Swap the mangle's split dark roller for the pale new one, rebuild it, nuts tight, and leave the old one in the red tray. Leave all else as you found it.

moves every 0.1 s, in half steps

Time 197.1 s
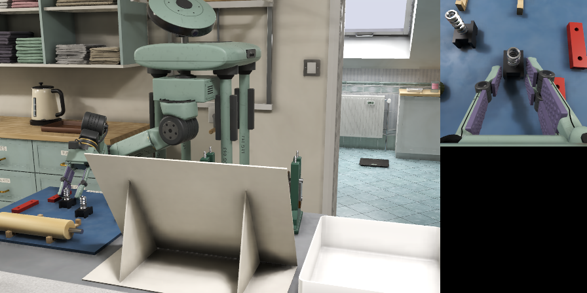C513 R388612603484574435403500524039e387615718

hold
hold
hold
R500498500
R500484500
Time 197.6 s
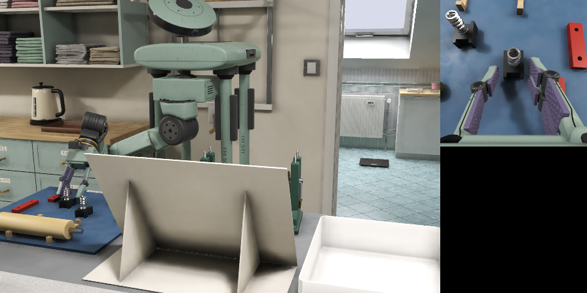C513 R388611603484574435403500524044e387615718

R501468498
R503448499
R508434498501498498522
R533426492504490498500
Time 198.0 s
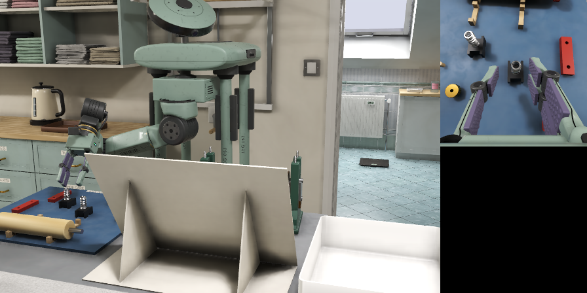C513 R389599603485575435403501523045e382607715

R561424483508482498500
R584436476513472498500
R598450472517466499500
R606456470517462499500
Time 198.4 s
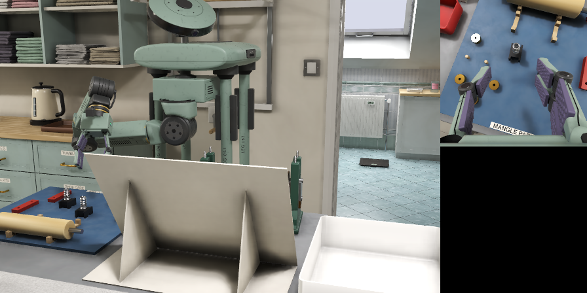C513 R409585598500582442400500501066e374589701

R608456471516460500500
R605456472517462503500
R608456471517460503500
R603458471517462503500
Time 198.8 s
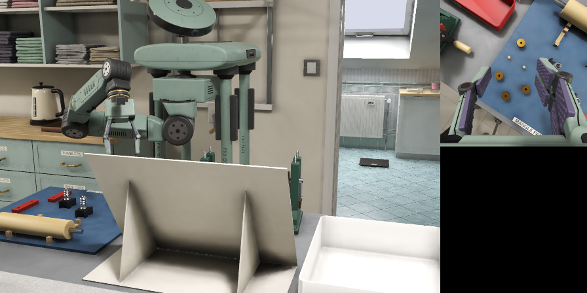C513 R433575592513589456404500471066e373571679

R603456471517462503500e526434385
R604456474516462505500e538438385
R605456472515462506500
R606456470514462508500
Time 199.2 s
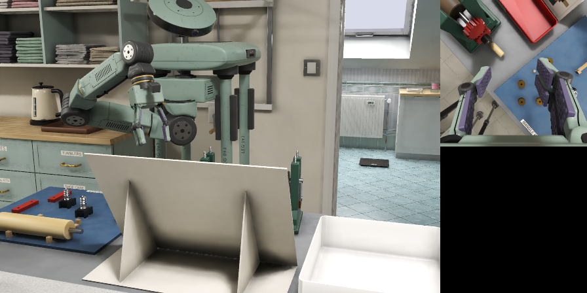C513 R456565586519594472417500445066e381556654

R605458472513462510500
R605466472512462512500
R611476470512462512500
R611490470511462513500
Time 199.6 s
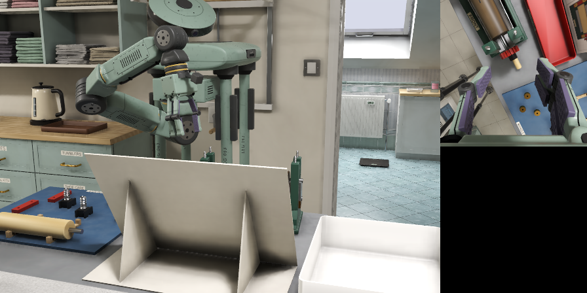C513 R480559580516598487436500423066e400542632

R612498469509462512500
R613502470508462514500e614482421
R612504469507462516500
R606504470505464515500
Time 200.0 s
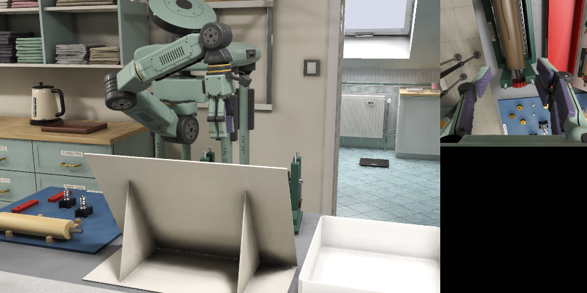C513 R505559573506600498462501408066e426537614

R593506474505470512500
R571516479501478510500
R547524484499486506500
R520518491
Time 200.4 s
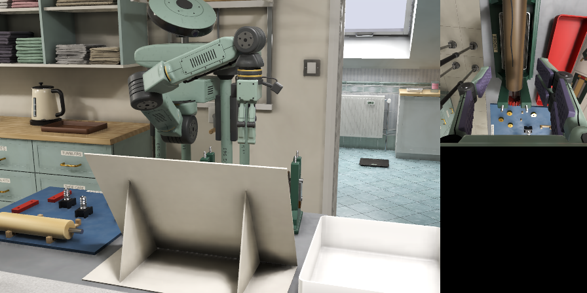C513 R519562569500600501476500403066e445536608

hold
hold
hold
R500532500
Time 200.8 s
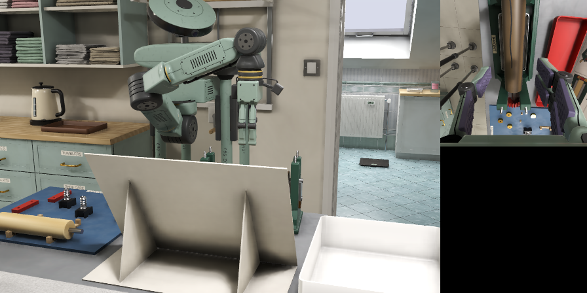C513 R519563569500600500476500403066e445537608

R499564502
R500582500
R500582500
R500578500
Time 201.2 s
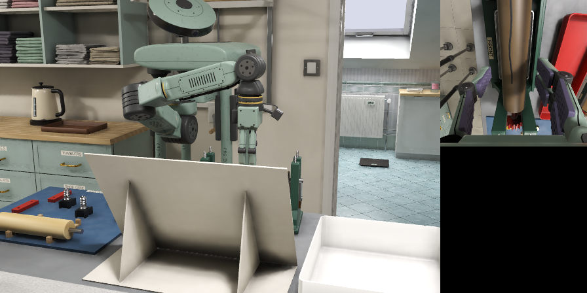C513 R519581569500600500476500403066e441544605

R500566500
R500544500
R500516500
R500504500
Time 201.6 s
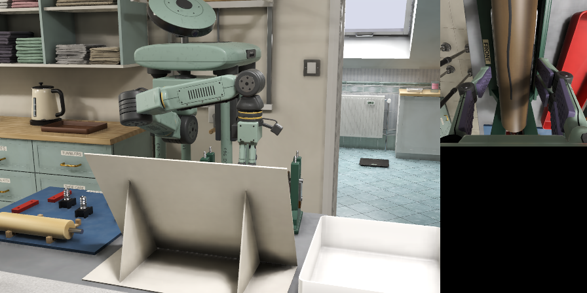C513 R519589569500600500476500403066e438549604

hold
R500500500500498500460
R500500500500498500460
R500500500500500500460
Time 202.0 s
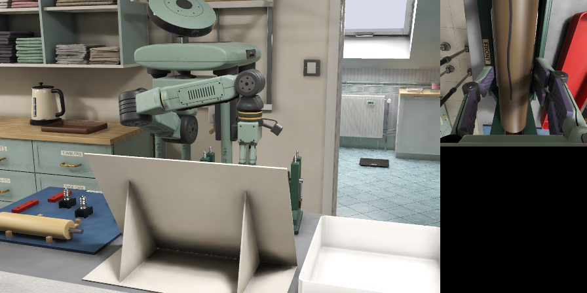C513 R519589569500600500476500403055e438549604

R500500500500502500460
R500500500500500500460
R500500500500500500490
R500500500500500500490
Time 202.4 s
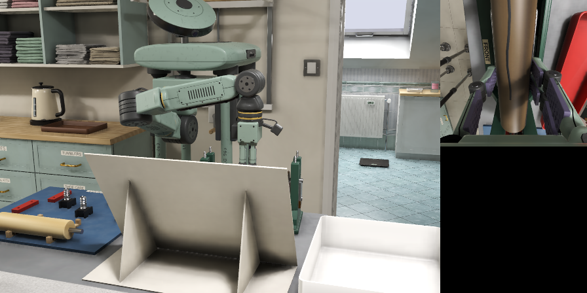C513 R519589569500600500476500403047e438549604

R500500500500500500490
hold
hold
R500492500
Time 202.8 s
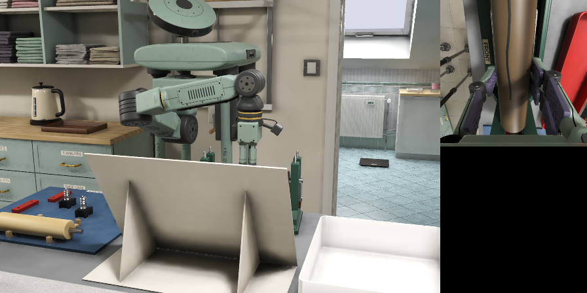C513 R519589569500600500476500403047e438549604

R500480500
R500452500
R501424503
R501400503
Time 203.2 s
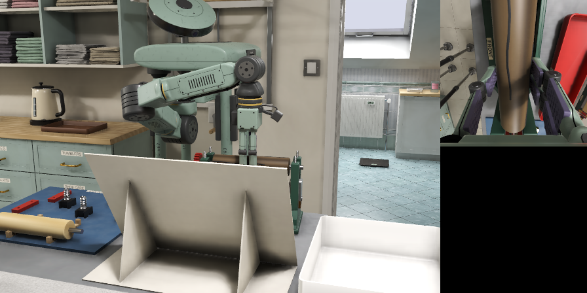C513 R519577569500600500476500403047e440544605

R497396498
R481410482
R462436461
R444468441500502500500
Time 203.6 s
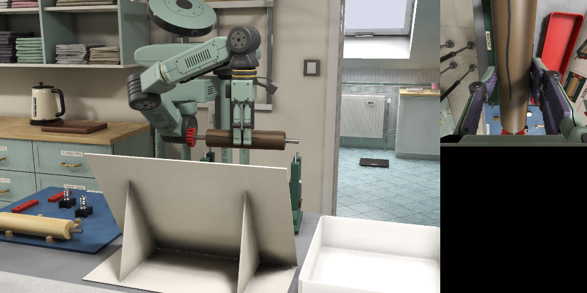C513 R514560563500600500476500403047e444536608

R432488427500504500500
R428498422500506500500
R428502422499508502500
R430516426499508502500
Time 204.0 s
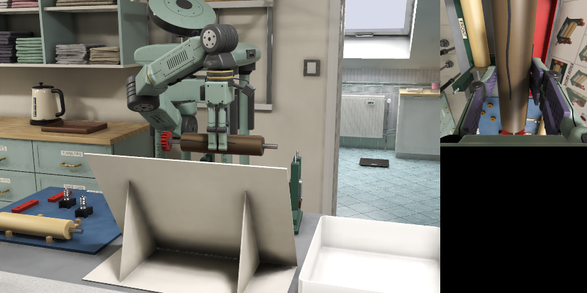C513 R498561546500600501472501404047e444538608

R436534432497508501500
R452562448497506501500
R470586468499504502500
R488598486
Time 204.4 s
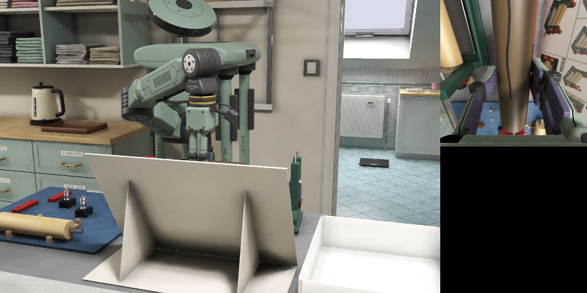C513 R489577536500600500468500405047e440545605

R495598497
R499584502
R501560503
R501530503
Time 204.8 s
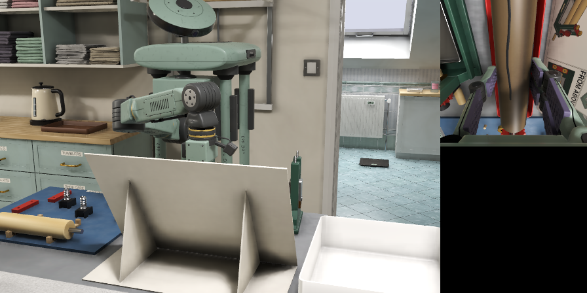C513 R489595536500600500468500405047e433554604

R502506501
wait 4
R499494502
hold
hold
hold
R501516498
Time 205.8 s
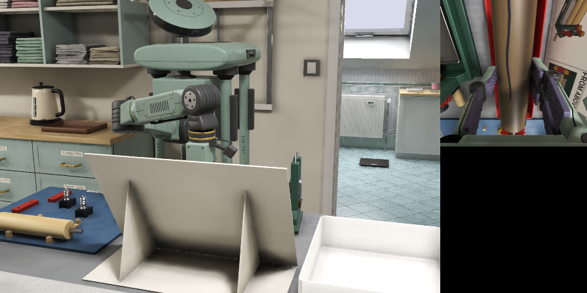C513 R489595536500600500468500405047e433554604

R500538496
R499550495e491534495
R499550497
R500546500
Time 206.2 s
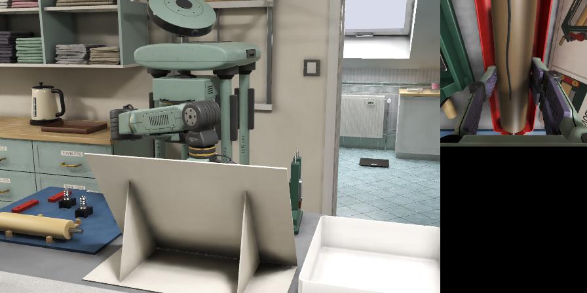C513 R489606535500600500468500405047e431561603

R499540502
R499526502
R500512500
hold
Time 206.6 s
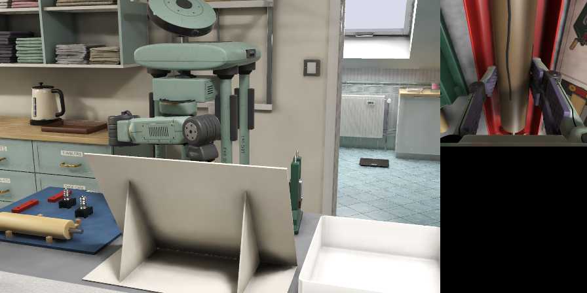C513 R489613535500600500468500405047e430564603

hold
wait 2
R499500502500500500510
R499500502500500500508
hold
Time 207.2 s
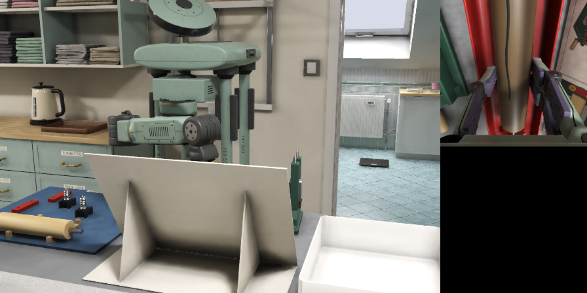C513 R489613535500600500468500405051e430564603

hold
R500494500
R500478500
R502458501
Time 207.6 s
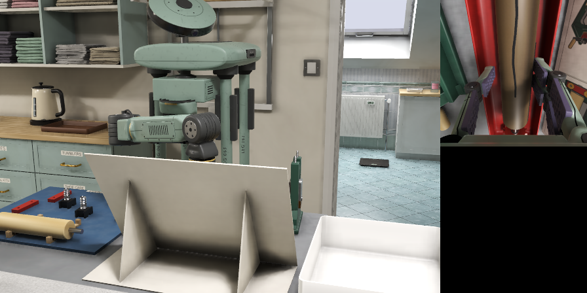C513 R489612535500600500468500405055e430563603

R502438501
R497418501
R491400499
R472400504500500500513
